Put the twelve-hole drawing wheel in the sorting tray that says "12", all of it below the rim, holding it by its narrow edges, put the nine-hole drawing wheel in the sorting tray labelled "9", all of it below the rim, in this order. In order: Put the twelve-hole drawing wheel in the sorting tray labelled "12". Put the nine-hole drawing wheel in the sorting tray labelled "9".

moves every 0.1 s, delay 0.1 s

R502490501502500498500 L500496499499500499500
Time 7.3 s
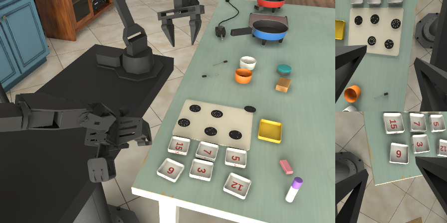C540 R480630359540585535591466478066 L509602447510586449410529532066

R500485500502500497500 L500499497499498500500
R497476498504500495500 L500504494498496500500
R492472494504500494500 L501515487498491502500
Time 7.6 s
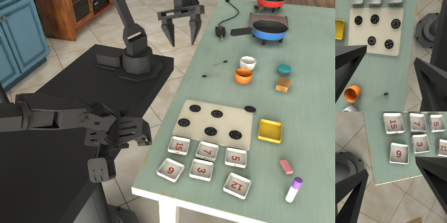C540 R480630359540585535591466478066 L509602447510586449410529531066

R485472490 L501529480498486505496
R476476484 L501542473499481508500
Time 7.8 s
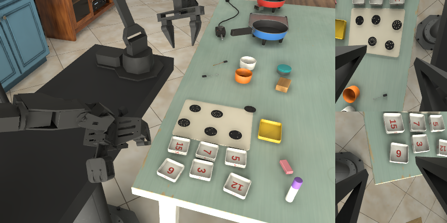C540 R479629358541584535591465478066 L509603446512585449408529527066

R466482477 L500551471499479509500
R459485470 L499555469499478510500
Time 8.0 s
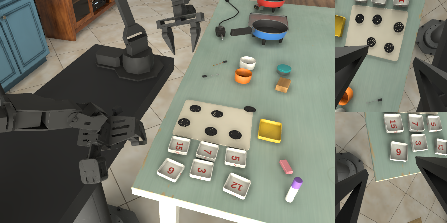C540 R476627356542583536591464477066 L509608442514585449405526517062

R454487465 L499556469499478510495
R454489464502500498500 L498556469499477510500
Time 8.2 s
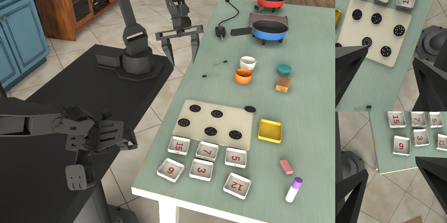C540 R470626352542583536591464477066 L509617437515585450402520505062

R456492466 L498555470498477510500
R463494473501500499500 L498551471498479509500
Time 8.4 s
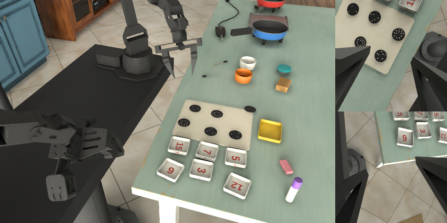C540 R463626346542583536590464477066 L509625432516586452401514491057

R471495480 L499545472498481508500
R481495487 L500536475498485506500
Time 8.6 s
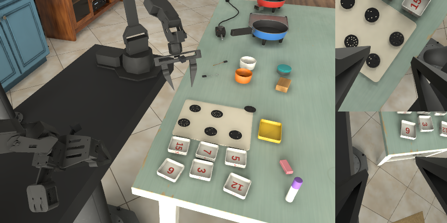C540 R457626341542583536590464477066 L509633428518586453403508478057

L501525480499489504500
L501514485499493502500
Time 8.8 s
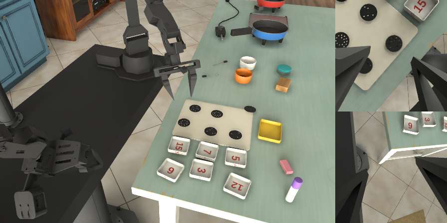C540 R454626338542583536591464477066 L509640424519587454405504468057

L502504489
R498493500
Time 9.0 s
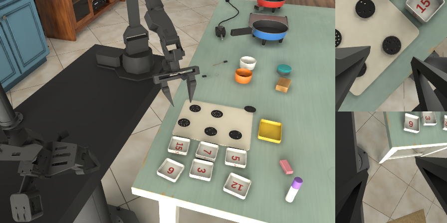C540 R453626338542583536591464477066 L509644422519588455407502464057

hold
hold
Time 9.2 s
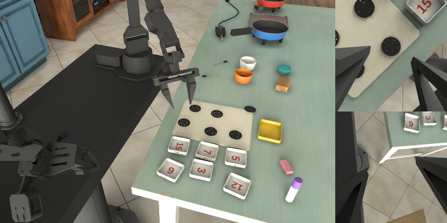C540 R453626338542583536591464477066 L509645422519588456407501463057

L505497491497500500500
L508499487495499500500
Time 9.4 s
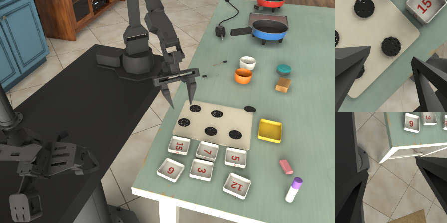C540 R452626338542583536591464477066 L509645422519588456407502463057

L510508484494497502500
L511520484493496504500
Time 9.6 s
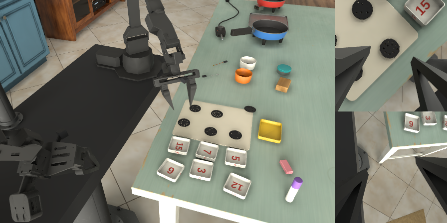C540 R452626338542583536591464477066 L509645420519587454407500463057

L509528488493495505500
L507532492494495504500
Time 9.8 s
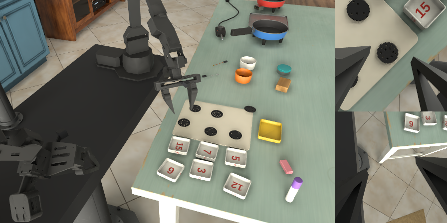C540 R452626338542583536591464477066 L510649418517586452408497462057

L505529498
L503524503499496502500
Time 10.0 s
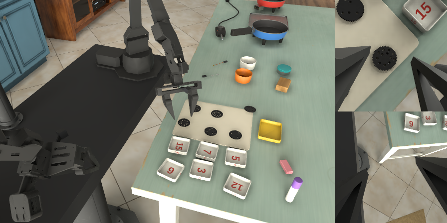C540 R452626338542583536591464477066 L511654416516584449408494461057

L502515504
L502508503
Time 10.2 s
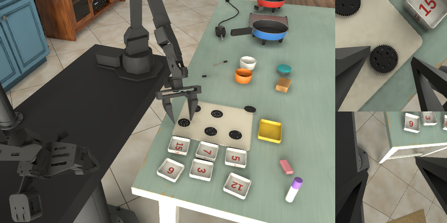C540 R452626338542583536591464477066 L511657417516584449409493460057

hold
hold
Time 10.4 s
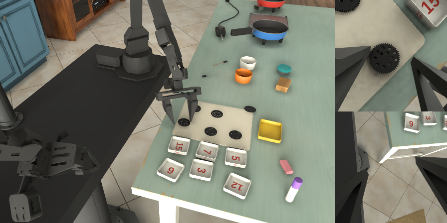C540 R452626338542583536591464477066 L512658417516584449409492459057

hold
hold
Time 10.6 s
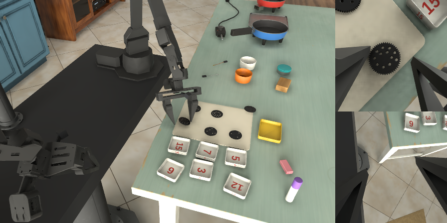C540 R452626338542583536591464477066 L512658417516584449409492459057

hold
hold
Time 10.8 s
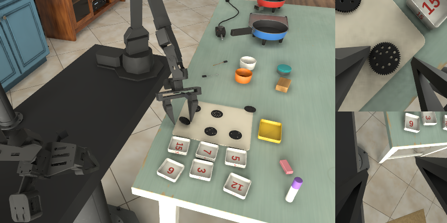C540 R452626338542583536591464477066 L512658417516584449409492459057

hold
hold
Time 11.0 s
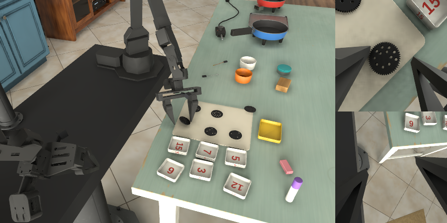C540 R452626338542584536591464477066 L512658417516584449409492459057

hold
hold
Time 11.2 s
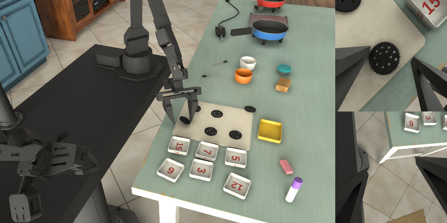C540 R452627338542584536591464477066 L512658417516584449409492459057

hold
hold
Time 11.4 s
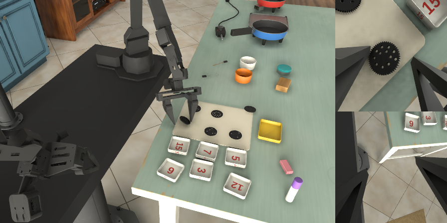C540 R452627338542584536591464477066 L512658417516584449409492459057

hold
hold
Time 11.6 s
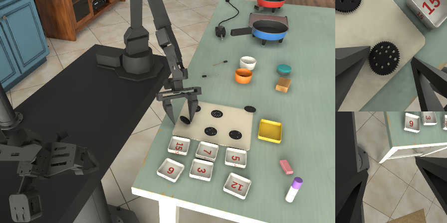C540 R452627338542584536591464477066 L512658417516584449409492459057

hold
hold
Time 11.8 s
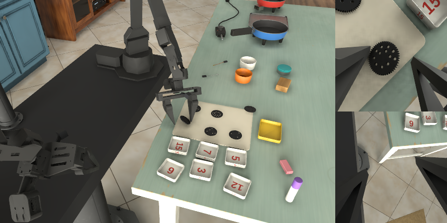C540 R452627338542584536591464477066 L512658417516584449409492459057

hold
hold
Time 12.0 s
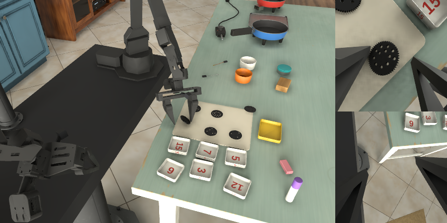C540 R452627338542584536591464477066 L512658417516584449409492459057

hold
hold
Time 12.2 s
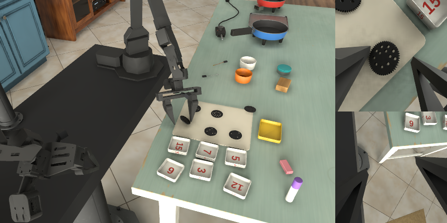C540 R452627338542584536591464477066 L512658417516584449409492459057

hold
L501489496499500499500
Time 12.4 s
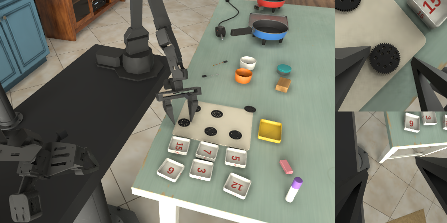C540 R452627337542584536591464477066 L512659417516585449409492458057

L503478492498501498500
L503472490499502497500
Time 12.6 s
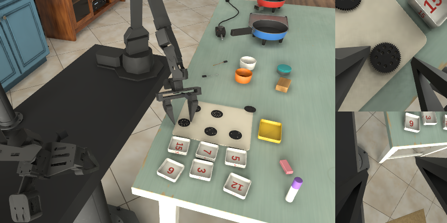C540 R452627337542584536591464477066 L512659417516585450410492458057

L506468490500503496500
L508472491500503495500
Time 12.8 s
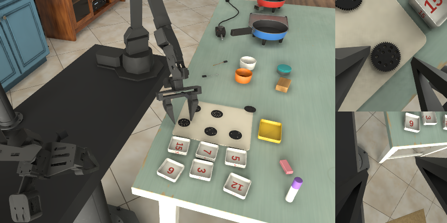C540 R452627337542584536591464477066 L512657417516586451410492458057

L508478494500502496500
L507482494
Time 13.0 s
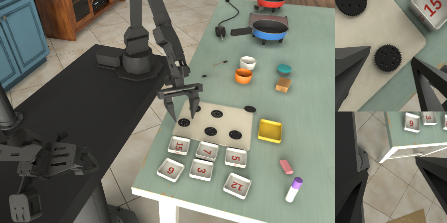C540 R452627337542584536591464477066 L512655417516587453409494459057

hold
hold
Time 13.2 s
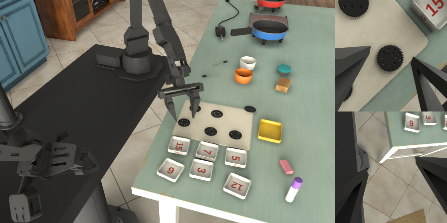C540 R452627337542584536591465477066 L513655417516588454409495459057

L504495497
L502506501495499498500
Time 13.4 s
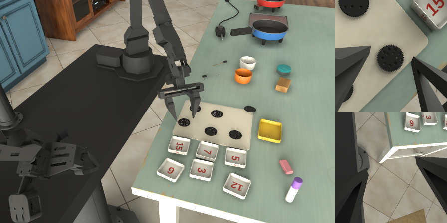C540 R452627337542584536591465477066 L513655417516588455409495460057

L502512503
L502515506498497500500
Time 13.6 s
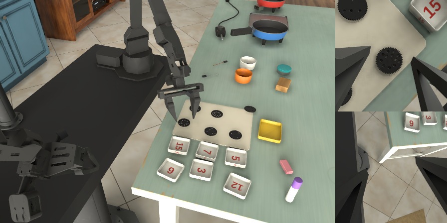C540 R452627337542584536591465477066 L513655416517586451408496461057

L502512505
hold
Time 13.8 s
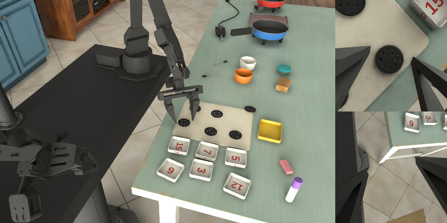C540 R452627337542584536591465477066 L513658417517585451408495460057

hold
hold
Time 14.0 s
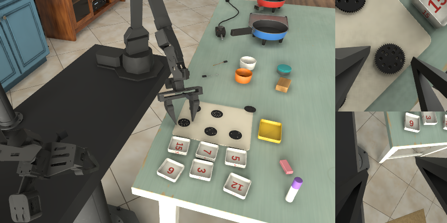C540 R452627337542584536591465477066 L513659417517585451409495459057

L501501501500499499495
hold
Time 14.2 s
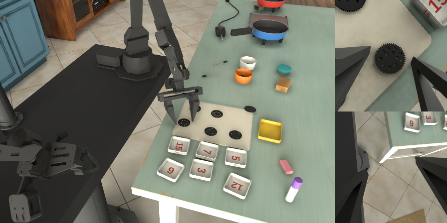C540 R452627337542584536591465477066 L513659417517585451409495459057

L502500501500500499495
hold
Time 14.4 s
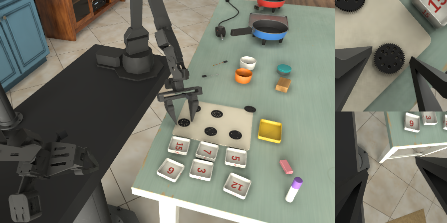C540 R452627337542584536591465477066 L513659417517585451409495459050

L503500502500499499495
hold
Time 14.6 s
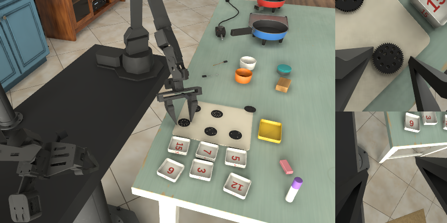C540 R452627337542584536591465477066 L512659417517585451409495459047

L505500503500499499495
hold
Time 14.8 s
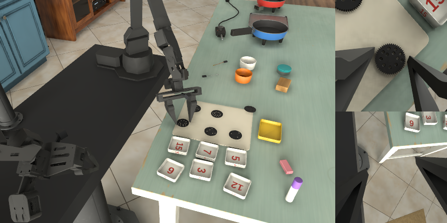C540 R452627337542584536591465477066 L512659417517585451409495459044

L505500503500499499495
hold
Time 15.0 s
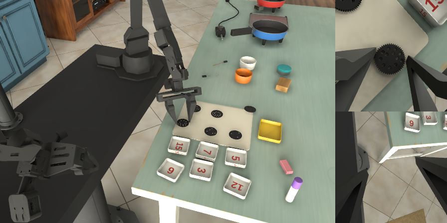C540 R452627337542584536591465477066 L512659417517585451409495459041

L505501503500499499495
hold
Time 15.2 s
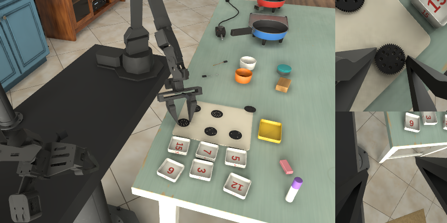C540 R452627337542584536591465477066 L513659417518585451409495459041

L502501501500499500495
hold
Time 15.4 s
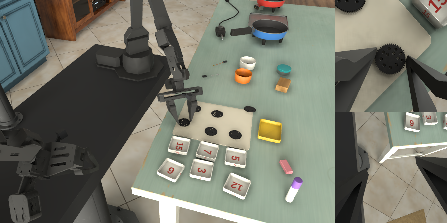C540 R452627337542584536591465477066 L513659417518585451409495459041

L501501501500499500504
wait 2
L503484498498499499500
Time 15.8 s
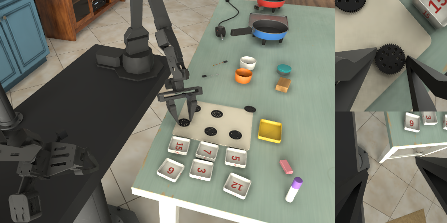C540 R452627337542584536591465477066 L513659417518585451409495458041

L505467494496499498500
L506448487494501498500
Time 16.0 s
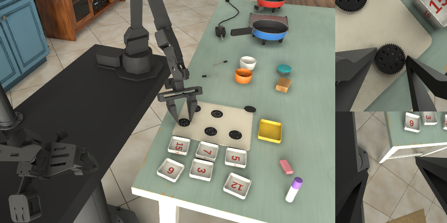C540 R452627337542584536591465477066 L513659418518586451410495457041

L510433475493503497500
L516441459495504498500
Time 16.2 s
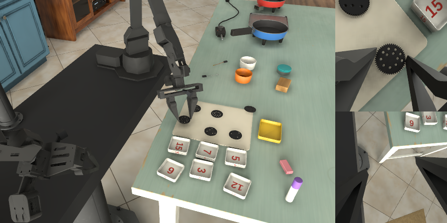C540 R452627337542584536591465477066 L513653417517585451410493458041

L522456445497504499500
L527469435498504499500
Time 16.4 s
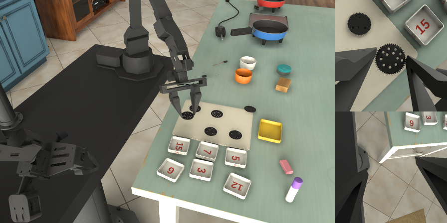C540 R452627337542584536591465477066 L516645411516584449409493459041

L529482431499504500500
L532487430
